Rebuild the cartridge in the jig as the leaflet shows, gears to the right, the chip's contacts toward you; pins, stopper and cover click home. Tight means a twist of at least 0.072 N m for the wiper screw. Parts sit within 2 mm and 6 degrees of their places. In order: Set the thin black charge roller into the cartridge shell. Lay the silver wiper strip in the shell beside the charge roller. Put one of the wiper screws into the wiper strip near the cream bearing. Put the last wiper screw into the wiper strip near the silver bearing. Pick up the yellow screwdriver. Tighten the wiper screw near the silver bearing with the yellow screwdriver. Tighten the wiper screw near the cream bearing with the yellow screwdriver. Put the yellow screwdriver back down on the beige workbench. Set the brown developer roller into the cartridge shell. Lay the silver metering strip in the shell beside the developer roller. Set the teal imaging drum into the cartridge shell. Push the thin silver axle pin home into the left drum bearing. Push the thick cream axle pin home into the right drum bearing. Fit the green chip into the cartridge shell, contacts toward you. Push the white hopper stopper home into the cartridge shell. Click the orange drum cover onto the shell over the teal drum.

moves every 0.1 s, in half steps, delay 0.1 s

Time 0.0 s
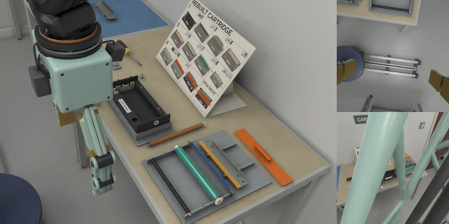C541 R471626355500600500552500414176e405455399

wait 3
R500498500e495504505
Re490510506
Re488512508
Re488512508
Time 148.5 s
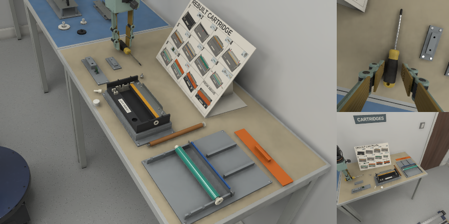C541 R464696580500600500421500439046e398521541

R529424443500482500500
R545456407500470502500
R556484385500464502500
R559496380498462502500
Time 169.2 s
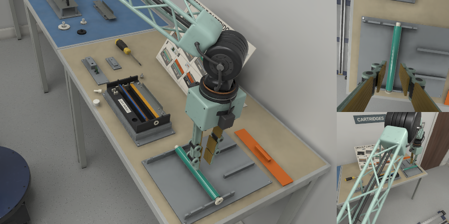C541 R540683407500600500586500552036e436555443

R494542509
R496554511
R496550509
R497542505
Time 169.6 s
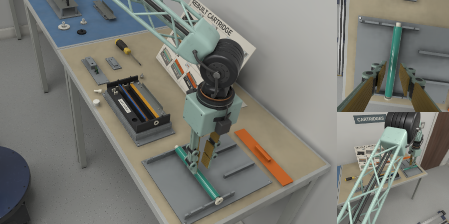C541 R539690408500600500586500552036e437557444

R498530502
R498514500
hold
hold
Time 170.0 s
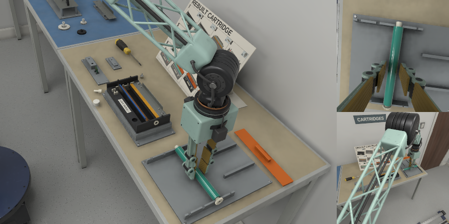C541 R538697409500600500586500552036e439559444

R500498500500500500484
hold
hold
hold
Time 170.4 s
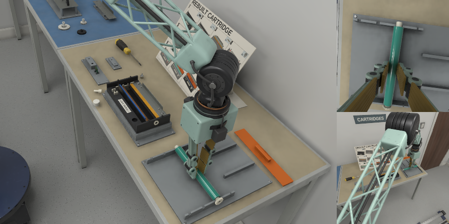C541 R538697409500600500586500552023e438559444

hold
hold
R500476500500500500495
R500450500
R494420507
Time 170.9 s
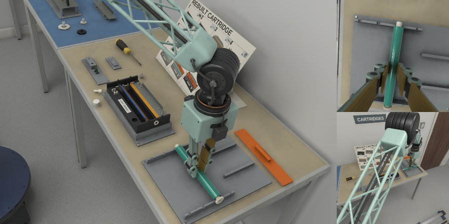C541 R538694409500600500586500552023e438558444

R488414520
R465430550
R446460578
R434482596
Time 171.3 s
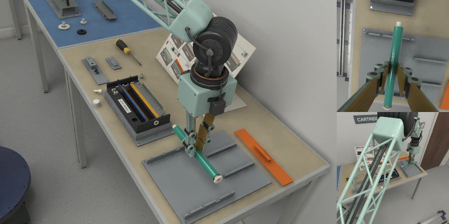C541 R533678416501600500586499552022e431547448

R431492602
R429500601
R429500601
R429498603
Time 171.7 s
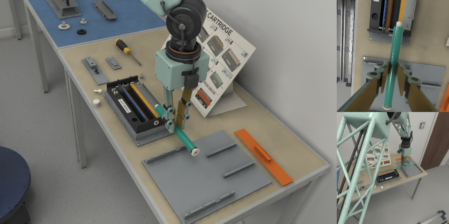C541 R518677438502600498586499552022e420531461

R429498601
R431500602
R431500602
R432502598
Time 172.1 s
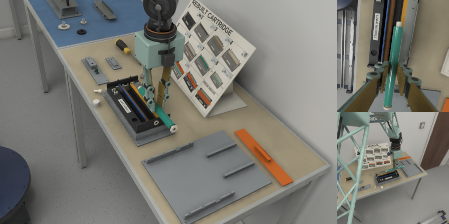C541 R503677459502600498586499552022e410521472

R435504590
R455512568
R472518543
R488516520
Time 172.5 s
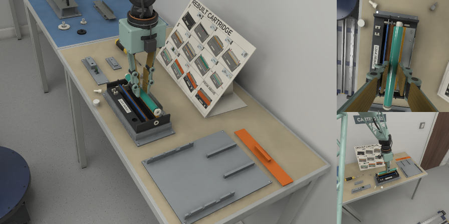C541 R491678476502600498586500552022e403514482

hold
hold
R500500498502500500500
R500500500
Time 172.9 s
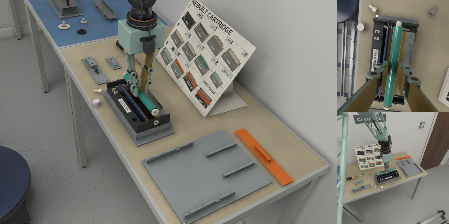C541 R490680478500600500586500552022e404515483

hold
hold
hold
R502512500
R502524500
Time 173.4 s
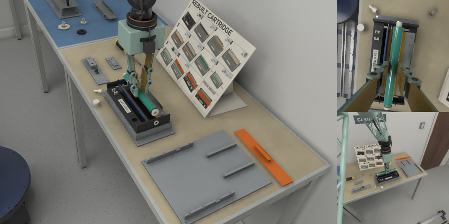C541 R490680478500600500586500552022e404515483

R500530500
R498524500
R500524500
R500524500
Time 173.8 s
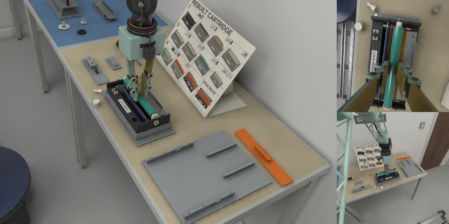C541 R490685478500600500586500552022e407517482

R500514500
hold
R500502500
hold
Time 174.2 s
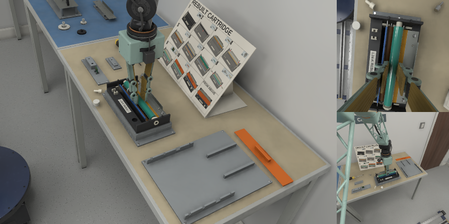C541 R490688478500600500586500552022e409518482

R500502500500500500510
R500502500500500500504
hold
hold
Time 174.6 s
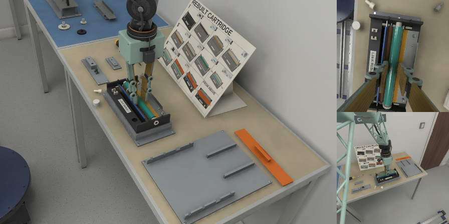C541 R490688478500600500586500552029e409518482

hold
hold
hold
hold
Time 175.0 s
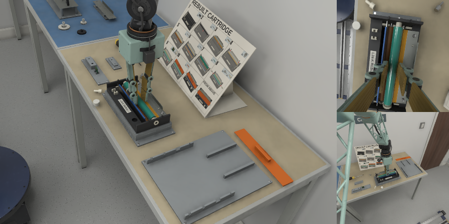C541 R490688478500600500586500552027e409518482

hold
hold
R502480502500502498500
R501460513500504498500
R498452547500512500500
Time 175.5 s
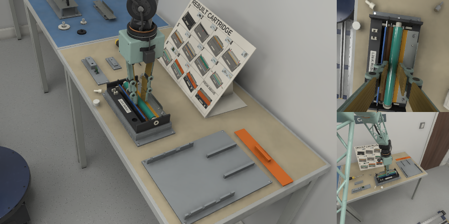C541 R490687478500600500586500551027e408518483

R500464584500522502500
R501478609500528500500
R499492618500530500500
R498502622502532500500
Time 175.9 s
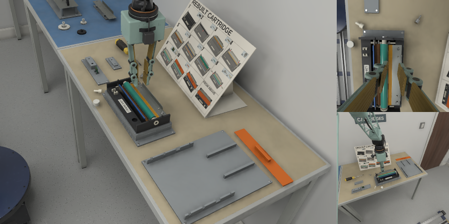C541 R490678493500600500592500539027e403514491

R499504620502532500500
R499514608502528500500
R501530592504524501500
R501546560504516501500
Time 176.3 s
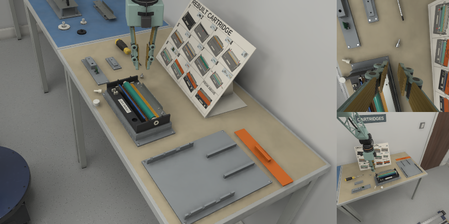C541 R490679518500600498599500516027e404515505

R500554531504508499500
R499554512
R499542504
R500524500
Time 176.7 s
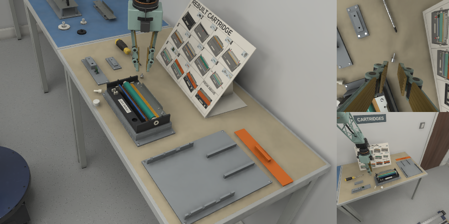C541 R490690527500600499600500508027e409521510

hold
hold
hold
R498518500500508500500
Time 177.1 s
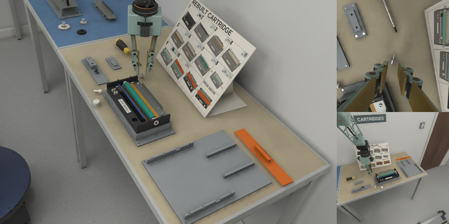C541 R490693527500600500600500509027e411522510

R498536500500514500500
R498542500500512500500
R498530498
R500516498
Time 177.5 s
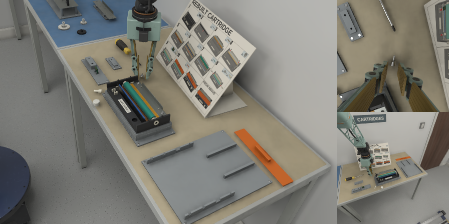C541 R489699527500600500600500502027e414525511

hold
hold
R500498500500500500473
hold
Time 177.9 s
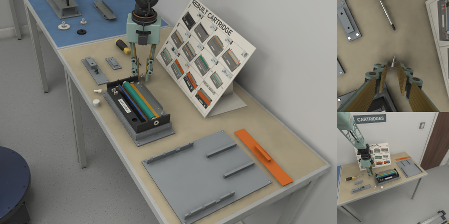C541 R489701527500600500600500501027e415526511

hold
hold
hold
hold
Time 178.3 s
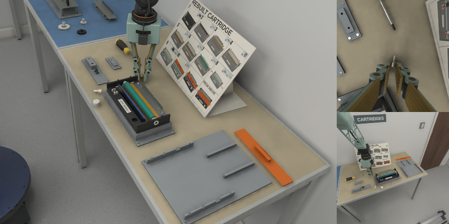C541 R489701527500600500600500501013e415526511

hold
hold
R500474500
R500444500500502500500
R494416499500516500500
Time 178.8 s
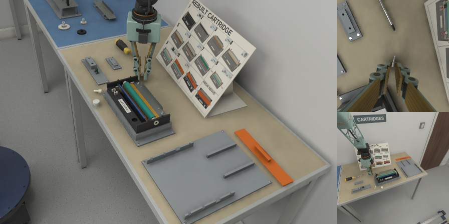C541 R489697527500600500600500501013e414525511

R491414494500532500500
R484432488502554502500
R481458486502570502500
R479480485500580502500
